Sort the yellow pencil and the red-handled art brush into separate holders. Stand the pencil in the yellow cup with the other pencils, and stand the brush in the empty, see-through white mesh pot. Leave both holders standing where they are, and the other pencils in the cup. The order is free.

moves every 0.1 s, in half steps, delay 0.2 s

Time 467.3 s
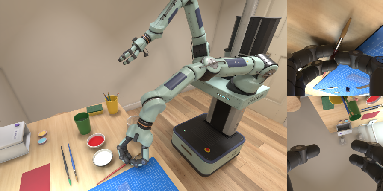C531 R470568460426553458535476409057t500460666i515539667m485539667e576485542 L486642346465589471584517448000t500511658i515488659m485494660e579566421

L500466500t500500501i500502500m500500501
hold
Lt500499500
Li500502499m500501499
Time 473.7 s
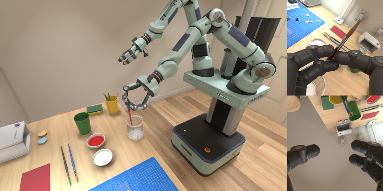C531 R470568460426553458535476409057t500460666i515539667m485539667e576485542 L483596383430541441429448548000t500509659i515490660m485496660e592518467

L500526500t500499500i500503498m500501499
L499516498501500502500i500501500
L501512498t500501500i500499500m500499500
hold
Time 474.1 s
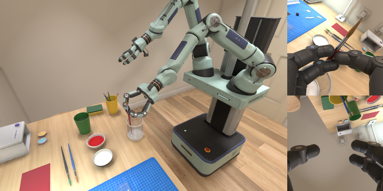C531 R470568460426553458535476409057t500460666i515539667m485539667e576485542 L483605383430540441430447548000t500510659i515490660m485496660e589523464

Lt500501500i500499500m500499500
Lt500502500i500499500m500498500
Lt500503500i500497500m500497500
Lt500506500i500494500m500492500
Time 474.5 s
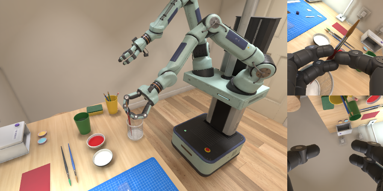C531 R470568460426553458535476409057t500460666i515539667m485539667e576485542 L483606382429539441430446548000t500511659i515489660m485496660e589523464

Lt500509500i500491500m500487500
Lt500510500i500490500
Lt500506500i500491500m500487501
Lt500503500i500495500m500493501
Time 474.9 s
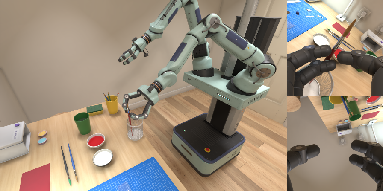C531 R470568460426553458535476409057t500460666i515539667m485539667e576485542 L483606382429539441430446548009t500517659i515483660m485489659e589523464

Li500499500m500497500
Li500503500
hold
L511490509
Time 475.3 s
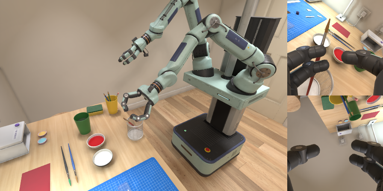C531 R470568460426553458535476409057t500460666i515539667m485539667e576485542 L483606382429539441430447548024t500523659i515475660m485478660e589523464

L528478523
L545458539
L556444546
L558434547
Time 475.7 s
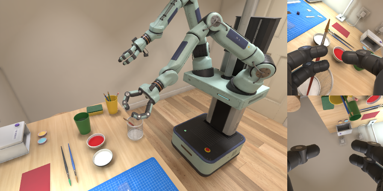C531 R469568460426553458535476409057t500460666i515539667m485539667e576485542 L486604384429539441430446548023t500523659i515478660m485478660e591520465

L558430545t500501500i500499500m500499500
L549436537t500504500i500496500m500496500
L536446529t500508500i500492500m500492500
L520466517t500510500i500490500m500490500
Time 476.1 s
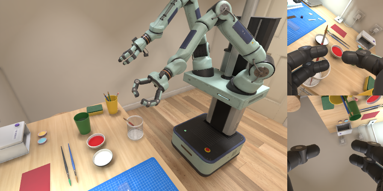C531 R470568460426553458535476409057t500460666i515539667m485539667e576485542 L498589395429539441431446548024t500524659i515478660m485478660e606505475

L509486508t500511503i500489503m500489503
Lt500509506i500490507m500490507
hold
hold
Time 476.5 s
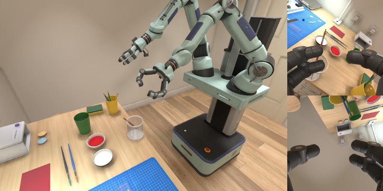C531 R470568460426553458535476409057t500460666i515539667m485539667e576485542 L502583398429539441430446548047t500536661i515466662m485466662e610502478

Li500499501
Lt500501500
Lt500500499
Lt500501500
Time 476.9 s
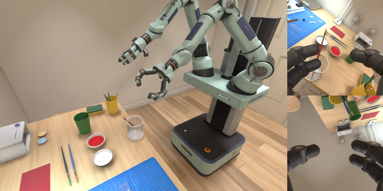C531 R470568460426553458535476409057t500460666i515539667m485539667e576485542 L502583398429539441430447548056t500539665i515461667m485461667e610502479

Lt500501501
hold
hold
hold
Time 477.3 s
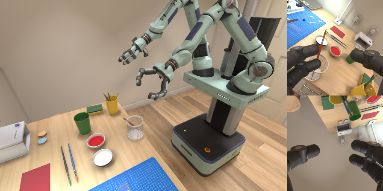C531 R470568460426553458535476409057t500460666i515539667m485539667e576485542 L502583398429539441430447548057t500540665i515461667m485461667e610502479

hold
hold
hold
hold
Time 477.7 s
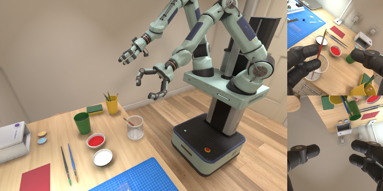C531 R470568460426553458535476409057t500460666i515539667m485539667e576485542 L502583398429539441430447548058t500541666i515461667m485461667e610502479

hold
hold
hold
hold
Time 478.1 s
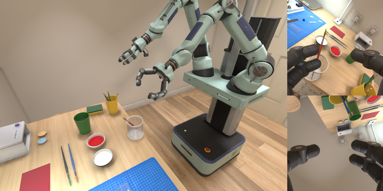C531 R470568460426553458535476409057t500460666i515539667m485539667e576485542 L502583398429539441430447548058t500541666i515461667m485461667e610502479

done
